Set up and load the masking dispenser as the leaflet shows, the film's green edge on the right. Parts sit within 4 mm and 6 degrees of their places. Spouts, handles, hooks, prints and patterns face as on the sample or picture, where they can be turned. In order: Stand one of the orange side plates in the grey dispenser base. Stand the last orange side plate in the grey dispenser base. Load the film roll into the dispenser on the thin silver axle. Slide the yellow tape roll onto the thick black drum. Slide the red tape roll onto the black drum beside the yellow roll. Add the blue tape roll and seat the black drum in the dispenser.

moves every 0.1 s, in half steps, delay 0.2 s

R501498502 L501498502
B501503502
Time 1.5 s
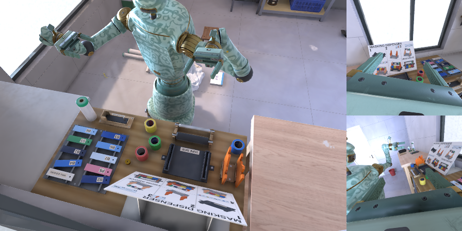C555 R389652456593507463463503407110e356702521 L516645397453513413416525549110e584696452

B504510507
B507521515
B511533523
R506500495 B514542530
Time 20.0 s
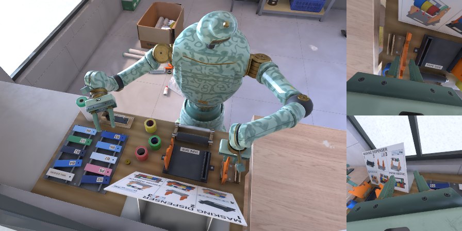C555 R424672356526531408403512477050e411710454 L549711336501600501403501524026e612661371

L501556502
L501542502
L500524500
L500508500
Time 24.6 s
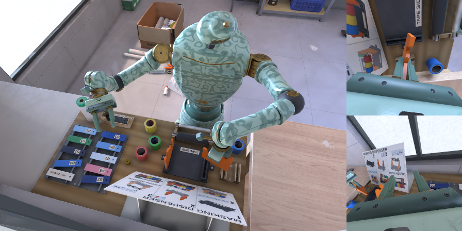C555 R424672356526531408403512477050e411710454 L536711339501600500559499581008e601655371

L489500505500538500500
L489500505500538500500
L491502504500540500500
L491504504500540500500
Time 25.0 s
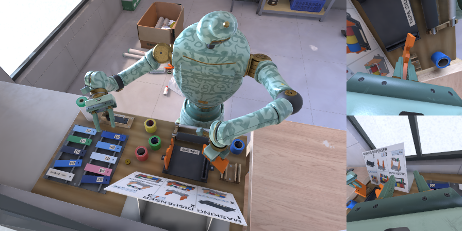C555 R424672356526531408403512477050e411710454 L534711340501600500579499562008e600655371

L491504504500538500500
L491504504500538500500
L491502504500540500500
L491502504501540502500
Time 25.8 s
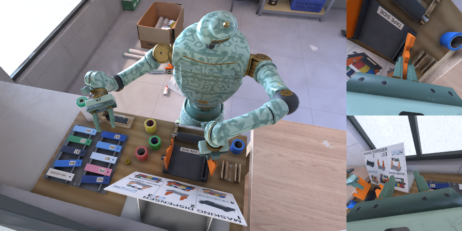C555 R425672356526531408403512477050e411710454 L530713341500600501600500509008e596655371

L493508503500534500500
L493510503500528500500e494512496
L495512503500518500500
L498510501500510500500
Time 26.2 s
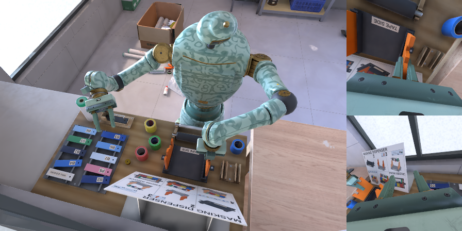C555 R425672356526531408403512477050e411710454 L528715341500600500599500486008e595655371

hold
L501500502
hold
hold
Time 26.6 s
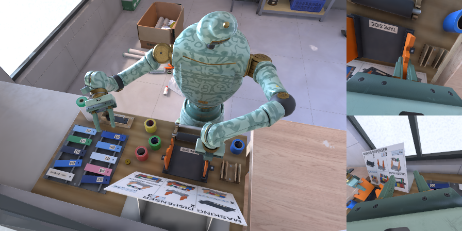C555 R424672356526531408403512477050e410710453 L528717341500600501597500476008e594657370

L501500502
L501504502500502500500
L501510502
L503514501
L503518501
L501518502
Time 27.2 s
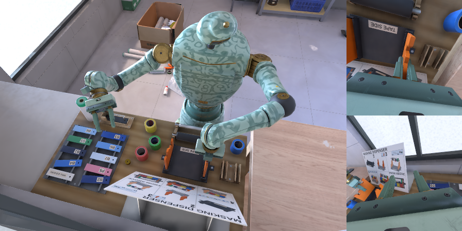C555 R424672356526531408403512477050e411710453 L528719341500600501597500476008e594658370

L500520500
L500528500
L500536500
L501544502
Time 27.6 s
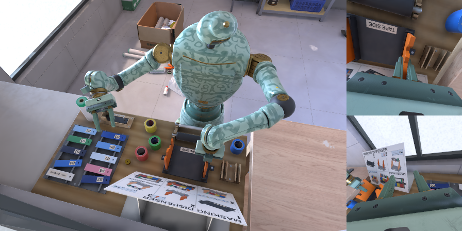C555 R425672356526531408403512477050e411710453 L528721341500600500597500476008e594659369

L501540502
L503536501
L501526502
L501518502
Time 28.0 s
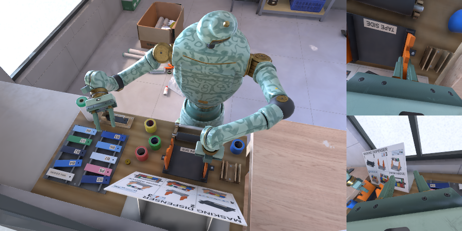C555 R425672356526531408403512477050e411710454 L528724341500600500597500476008e594661369

L501510502
L501506502
hold
hold
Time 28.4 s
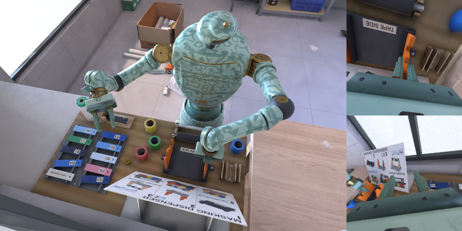C555 R425672356526531408403512477050e411710453 L528725341500600500597500476008e594661369

L501510502
L501514502
L501522502
L501528502500502500500
L501532502
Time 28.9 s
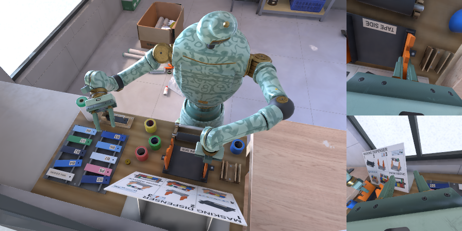C555 R425672356526531408403512477050e410710453 L528725341500600500597500476008e594661369

hold
L500520500
L501512502
L501504502
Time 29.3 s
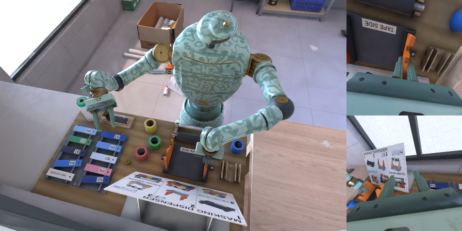C555 R425672356526531408403512477050e411710454 L528726341500600500597500476008e594662369

L501498502
hold
hold
L501498502500502500518
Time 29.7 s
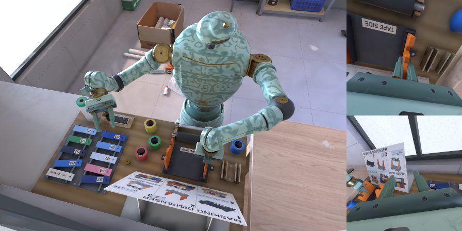C555 R424672356526531408403512477050e410710453 L528726341500600500597500476008e595662369

hold
hold
L501500502500500500500
R502502504 L500498500
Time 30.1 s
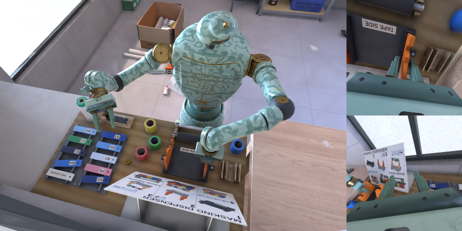C555 R424672356526531408403512477050e410710453 L528725341500600500597500475026e595661369

R505506515501504502500 L500484500
R508514532501508502500 L501464502
R513526556499514503500 L502436504
R512534578499520503500e508542574 L500418504500498500500
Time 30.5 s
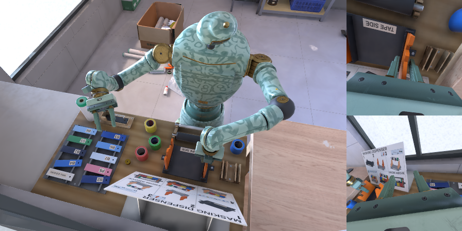C555 R425673358524531408403511479050e410711455 L528724341500600500597500475026e595661369

R499532593499524503500e514542582 L501420513503494501500
R484524598500524504500e516538583 L504438522505486502500
R464514598502524504500e519530579 L506466532508476503500
R447506600502524504500e523528573 L506492541509470505500
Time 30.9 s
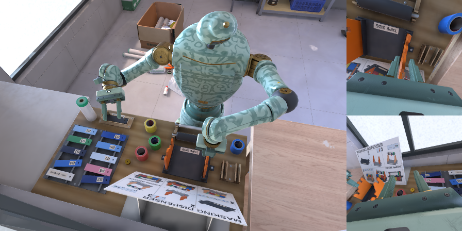C555 R426679374510530405401510493050e412718469 L528708343499600501598501478026e595653371

R437502602500526504500e527526567 L505506548510466508500
R436500600500526504522e528526560 L506512550512464508500
R436500600502526504500e530522555 L508512549514464507500
R435502598502526504500e534522550 L505512548512464508500
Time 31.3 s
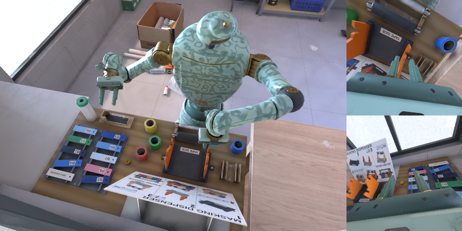C555 R415680395492530405401507510050e417725484 L529707352494600507600506501026e600652372

R437514591500526504500 L505512548512464508500
R439530577500526504500 L505512548512464508500
R438556557502526504500 L507512548514464507500
R438578542502526504500 L505512548512464508508
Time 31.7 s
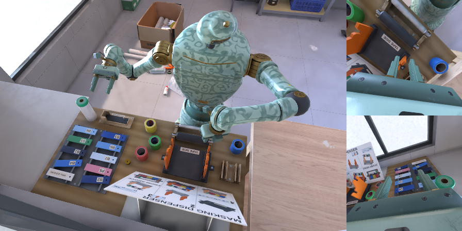C555 R402682414475529408404504528072e424730495 L530709362487598513596510527026e607657371

R440594532500526504500 L507514548511464506500
R442596527500526504500e595558496 L508518547511464506500
R446594525500526504500e588550486 L509520544512462508500
R451588523500524504500 L509520542512462508500
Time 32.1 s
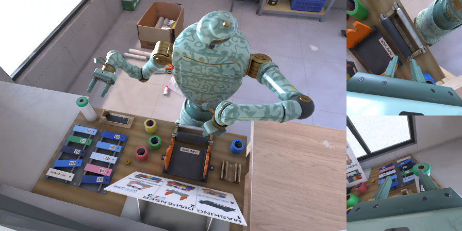C555 R390699422458528414410501544072e440741500 L531712372478596516585511552034e614663371

R462568518501518502500 L509522542514464507500
R475544512500512500500 L508522540512464508500
R487522506500506500500 L508524540512464508500
L509522538512464508500
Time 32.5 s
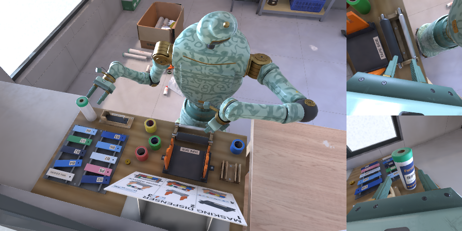C555 R380715426445527421418499557072e456749497 L533716380469593517567509573034e621670372

L511524533512464508500
L511528524512464508500
L511534510512466508500
L513536499511468506500
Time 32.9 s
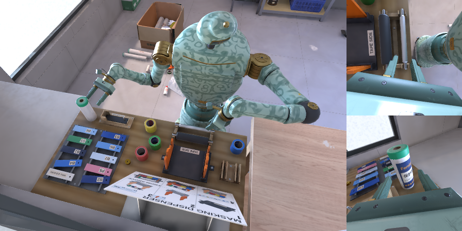C555 R380717427444527422419499558072e458750497 L534722388460590516546505589034e628677374

L511528495509474505500
L507518497503484503500
L504508498503492501500
hold
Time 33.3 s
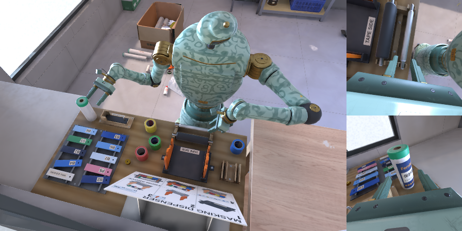C555 R380717427444527422419499558072e458750497 L537728388453587513526500597034e634683377

L500500500
L501500502
R498500501
R496502495 L496506502
R491504486 L488516503
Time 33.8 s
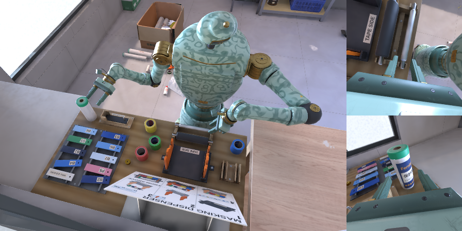C555 R380717427444527422419499558072e458750497 L537729388453587513524499597034e635684378

R485508472500502500500 L480528505
R474512459 L478536506
R469514453 L482532504
R469512457 L486522504
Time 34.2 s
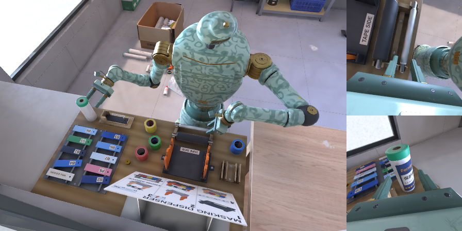C555 R377718423443527422419499559072e456750495 L534733388453587513524499597034e633686377

R477510469 L493510503
R485506483
R494502492
hold
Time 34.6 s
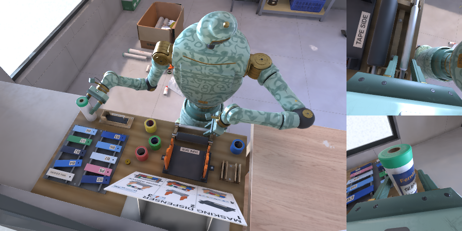C555 R371721414443527422419499559072e452750488 L532737389453587513524499597034e630689376

hold
R501500502500500500460 L500500500498500501466
R501500502500500500460e506504493
R501500502500500500460
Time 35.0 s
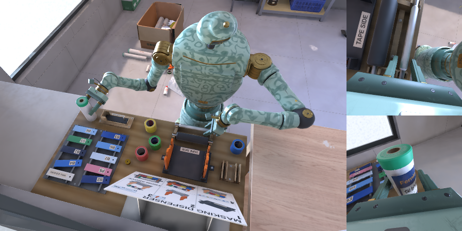C555 R371721414443527422419499559069e451750487 L532737389453587513524499597034e630689376

R500500500500500500490
R500500500500500500490
R500500500500500500490
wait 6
R500488500 L501490502
R499476498 L500478500
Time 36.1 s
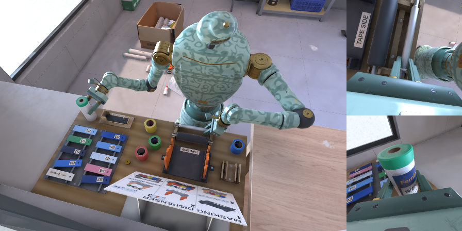C555 R371721414443527422419499559056e451750486 L532737389452587512524500597018e630689376

R491452495501500493500 L493456494496496502500
R483434488502500486500 L485438487492490502500
R470420479504498476500e381424514 L473422475487484501500
R462416469505498469500e360388530 L462416465483480501500
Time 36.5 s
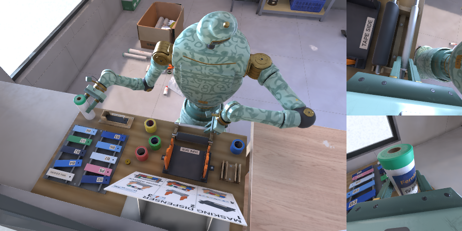C555 R370714413444530423419502559056e447748486 L531731388452587510522501598018e630687375

R465416463506498462500e362362531 L455412459479476503500
R476424458507500459500e387358517 L455412459478476501500
R507442448507500459500e417378497 L456408457478474501500
R538464440508500461500 L456408457479474503500
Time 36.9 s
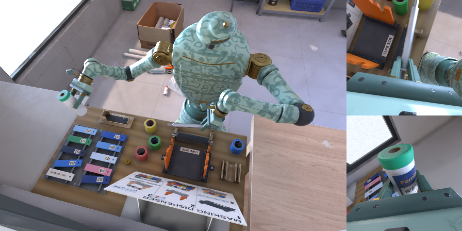C555 R363698406454545424421518559056e420728490 L523714380452587491507514599018e621676371

R567486431506498460500 L456414458479476503500
R587496426506498460500 L463420462481478502500
R597502424506498460500 L469436472486482502500
R602502426507498459500e479442455 L480456481490488502500
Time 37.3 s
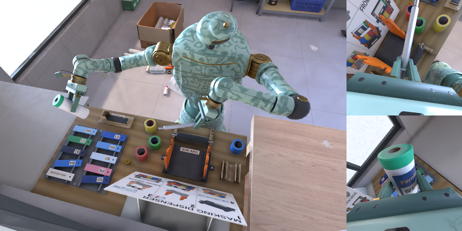C555 R372691393469560427429537560056e407706487 L514696371456585470489528595018e609662370

R606500433507498457500 L491478491
R608496439505498458500 L499492498496498502500
R613494443505496458500
R618492445505496458500
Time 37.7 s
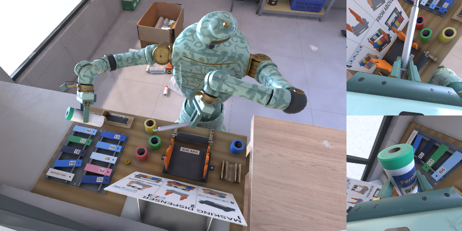C555 R392692379487571431443552563056e402694478 L510689367458582462482534593018e603654371

R619490447506496460500
R619490447506496460500
R619488447506498460500e530526407
R618490450507498459500
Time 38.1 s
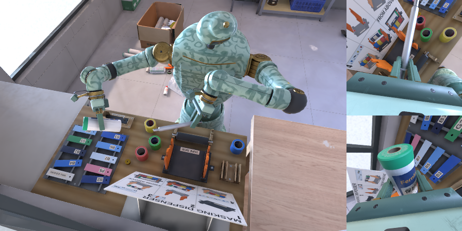C555 R414691368509574434459563565056e403696462 L510689367458582461482534592018e603654371

R611490453506498460500
R600488458506498464500
R578490468503500472500
R552492478502500481500
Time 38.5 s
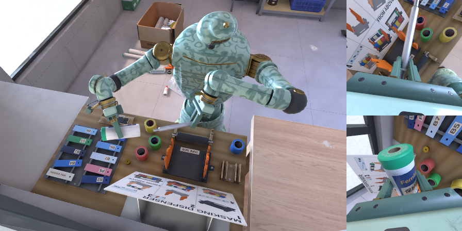C555 R438689357531572437477569568056e410700444 L510689367458582461482534592018e603654371

R526496490
hold
hold
R499498503499500498500
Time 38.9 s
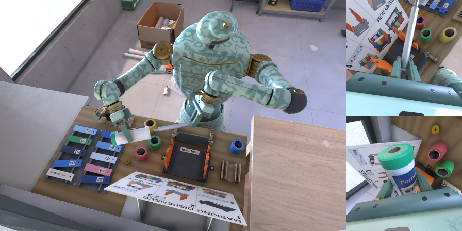C555 R447688353539569439485570570056e415702435 L510689367458582461482534592018e603654371

hold
hold
R503498503
R507500506
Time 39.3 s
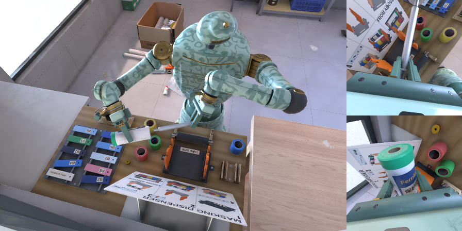C555 R447688353539569439486570570056e415703436 L510689367458582461482534592018e603654371

R511500506
R512500508
R511500506
R509500505499500498500
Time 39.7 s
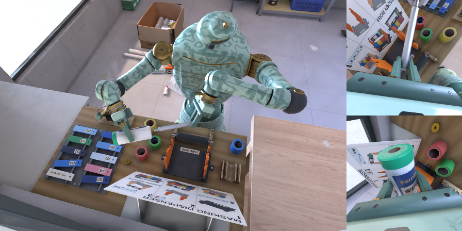C555 R448689353539569439486570570056e415703436 L510689367458582461482534592018e603654371

R513498505
R520498506
R528498507
R532498507e510508489
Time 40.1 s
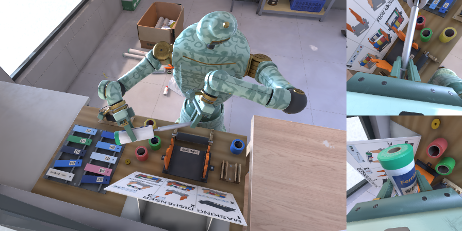C555 R451689354540568438486571569056e416704436 L510689367458582461482534592018e603654371

R536498510e512508488
R538496511
R544496510
R549498510
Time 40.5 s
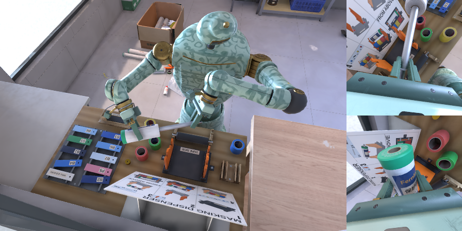C555 R456689355539568438486571569056e418706434 L510689367458582461482534592018e603654371

R552500511
R552498513
R552498513
R554498512e507490486
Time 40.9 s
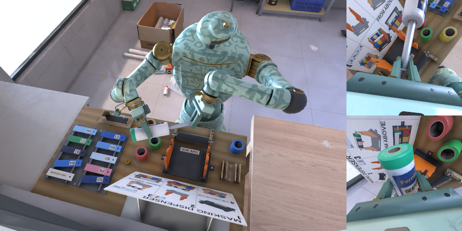C555 R467689357539568438487571569056e420706431 L510689367458582462482534592018e603653371

R554498512
R552498513
R550498512e509490482
R544498510e505484487
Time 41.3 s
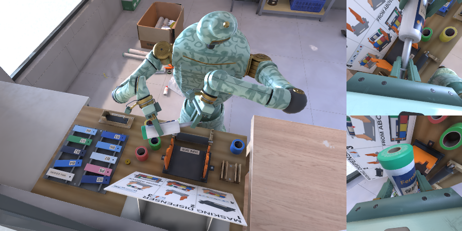C555 R478688360539568438487571569056e422705428 L510689368458582462482534592018e603653371

R530498508e502488490
R519498507
hold
hold
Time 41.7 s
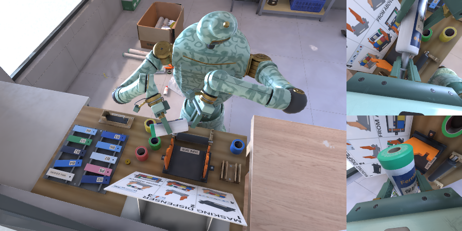C555 R486688361539568438487571569056e423702425 L510689368458582462482534592018e603653371

hold
L500498500499500503510
L500498500501500502508
hold
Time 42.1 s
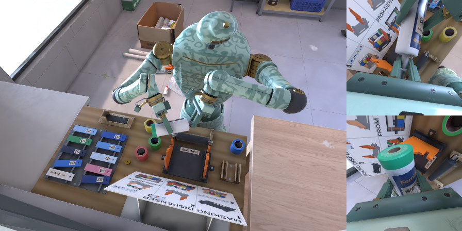C555 R487688361539568438487571569056e424702424 L510689368458582462482534592021e603653371

R501496502 L508498503
L516498506
L528496509
L536496512499500498500
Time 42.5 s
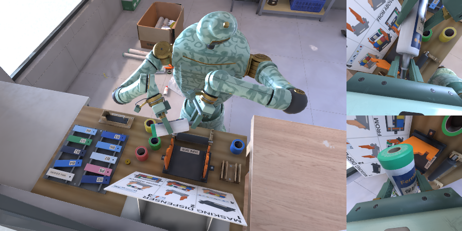C555 R487689361539568438486571570056e424703424 L511689367458582462482533592026e604654371

L533496509
L523496507
L513498505
hold
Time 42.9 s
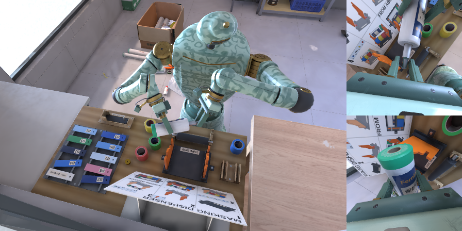C555 R487688361539568438486571569056e424703424 L517688369458582462482534592026e609654372

hold
L498498501500500500474
hold
L501500502
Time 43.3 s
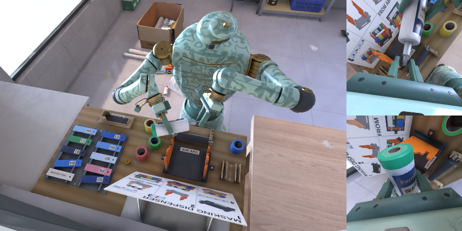C555 R487688361539568438486571569056e424702424 L518688369458582462482534592026e611654372

hold
R501498502 L501498502
L496498500
L491498500
L482498499
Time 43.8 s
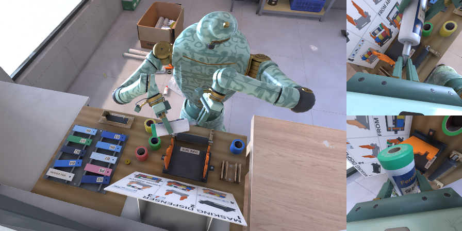C555 R487688361539568438487571569056e424703424 L518688369458582462482534592012e611654372

L477498498
L471498496
L472498497
L479498499
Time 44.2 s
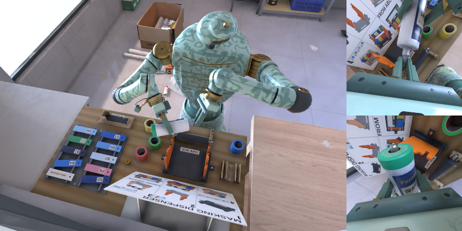C555 R487688361539568438487571570056e424703424 L514688369458582462482534592012e607653372

L487498500
hold
L498498501
hold
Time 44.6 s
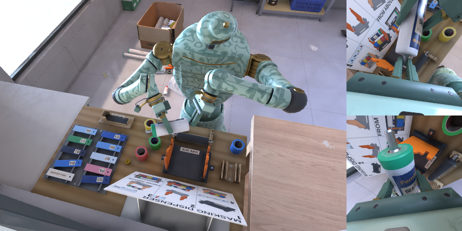C555 R487688361539568438487571569056e424703424 L510688368458582462482534592012e603653372

hold
L501498502500500500518
hold
hold
hold
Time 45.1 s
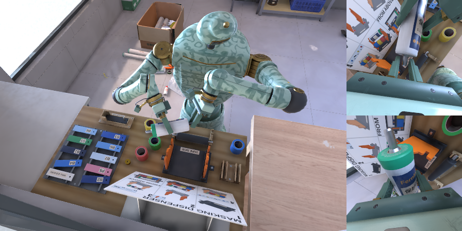C555 R487689361539568438486571569056e424703424 L510688368459583462482534592030e603653372

L501498502
L505488506
R502498499 L512480512
R507500492500504500500e501492497 L524480518503504501500
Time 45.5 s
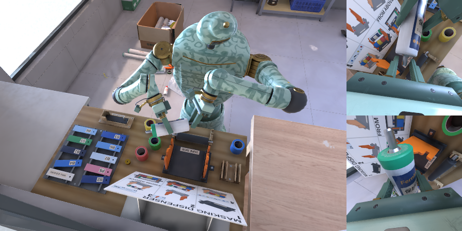C555 R487689361539568438486571569056e424703424 L510688368458583462482534592030e603653372

R515504480498510501500e501482493 L533490518506508499500
R526510461496520502500e507476481 L539524513513514499500
R534518445494528501500e517472470 L541560507517520499500
R540522435492532502500e526468461 L542584500521524501500
